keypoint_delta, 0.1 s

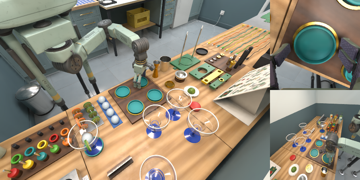R 13 571 592, 0 100 0, -43 0 -90, 103. Base. Camera 605, -3 74 67, 100 5 0

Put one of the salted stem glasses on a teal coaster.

R502483496508500516493500485 B500500500
